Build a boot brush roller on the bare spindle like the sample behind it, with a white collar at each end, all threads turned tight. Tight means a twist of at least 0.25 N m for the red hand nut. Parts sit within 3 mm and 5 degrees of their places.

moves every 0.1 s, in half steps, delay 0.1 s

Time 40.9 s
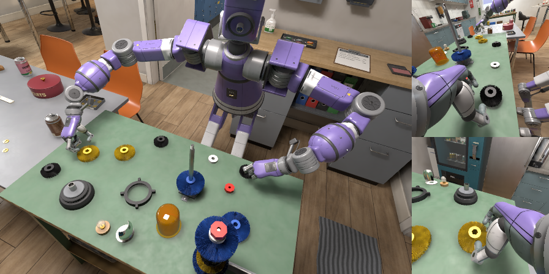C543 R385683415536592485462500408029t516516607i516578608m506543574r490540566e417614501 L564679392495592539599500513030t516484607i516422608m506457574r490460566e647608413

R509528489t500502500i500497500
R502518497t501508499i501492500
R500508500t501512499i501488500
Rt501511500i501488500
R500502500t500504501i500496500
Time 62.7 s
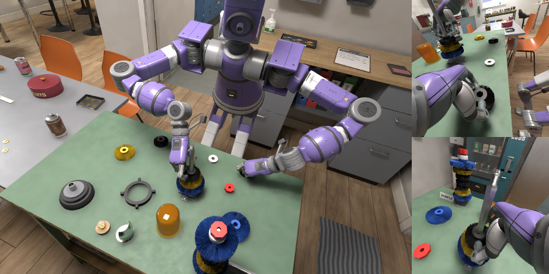C543 R498663377536592487466500406030t516516607i516578607m506544573r490540565e429616452 L558687400495592538599500513017t517476607i518433608m506457564r490459557e645611410

R468476537500486500500 L472428489500498500500t500498499i500505498m500499499r500499499
R462480547501476498500 L457416483500496500500
R459488557501468498500 L445410479500494500500r500499500e480480470
R459500562500466500500e466474586 L441408478500494500500t500497498i501507497
R458508563500464500500 L440406476500494500500t500495498
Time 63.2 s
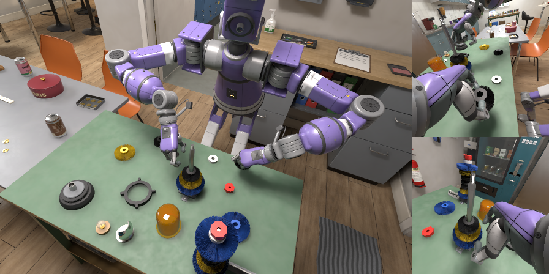C543 R488658389539592494484500401030t516516607i516578607m506544574r490540566e421611467 L548666396494592538599500517017t517476607i517433608m506455563r490457556e643608407

R455512560500462500500 L440406476t500494497i502508496
R455522555503462499500 L442412477502496501500i502509496
R454526554500462500500 L440408476502494501500
R454530554500464500500 L442410477500494500500
R453530556500464500500 L439408477499494502500t500493497i501510496
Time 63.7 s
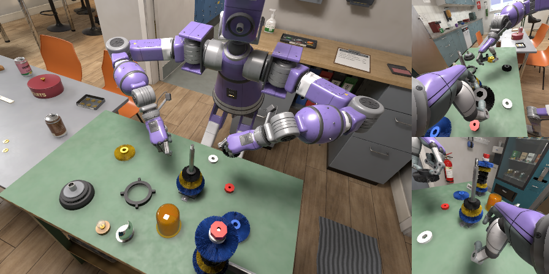C543 R477663405539592507518500402030t516516607i516578607m506544574r490540566e416607487 L532641390492592538598500521017t517476607i518433608m506455563r490457556e633602396

R454532557500462500500 L436412476499494502500t500492497
R455532555500462500500 L427424471500494500500e432462462
R456530553500462500500 L420440467500494500500e422460463
R456528553500462500500 L416462467500494500500t500494497i502509496
R456528553500462500500 L417486467500494500500t500495498
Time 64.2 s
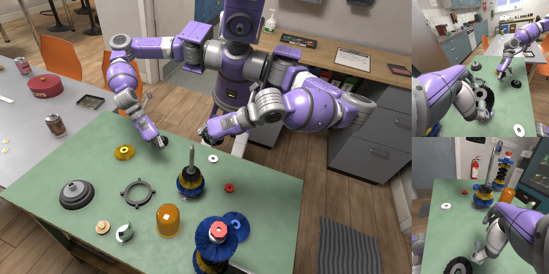C543 R464671420534592519549500413030t516516607i516578607m506544574r490540566e416608499 L513621382490592538596500526017t517476607i517433608m506455563r490457556e615592386

R459530553500464500500 L432502474499494502500t500494497
R463526546500468500500 L455510482t500493497i501510496
R473518535502476501500 L476510489t500494497i501509496
R482512524502484501500 L487508495t500497498i501507497
R487510515500490500500 L495504497500498500500t500498499i501506498
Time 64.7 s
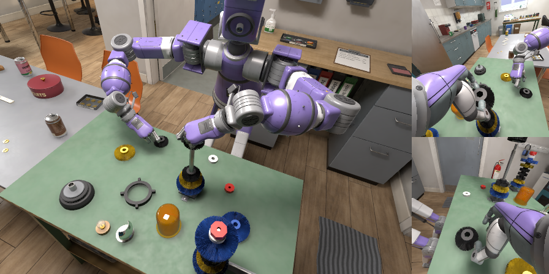C543 R454677432528592528571500430030t516516607i516578607m506544574r490540566e416610503 L499622377488592537596500529017t518476607i517433608m506455563r490457556e600591381

R492506509500494500500
Lm500500501
hold
R500500500 L500500500
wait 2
L498502499
L498506499
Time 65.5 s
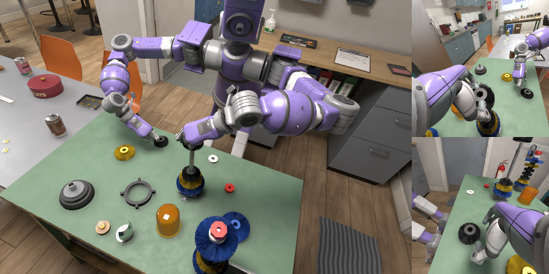C543 R453679434527592529574500433030t516516607i516578607m506544574r490540566e416610503 L499622376488592537595500530017t518476607i517433608m506455563r490457556e599591381

L498508499
L500510500
L500510500
L501512498
L501512498
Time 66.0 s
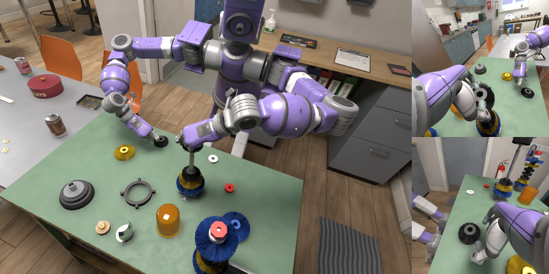C543 R453679434527592529574500432030t516516607i516578607m506544574r490540566e416610503 L498624376488592537595500530017t518476607i517433608m506455563r490457556e599592381

L500512500
L500510500
L500510500
L500510500
L500512500
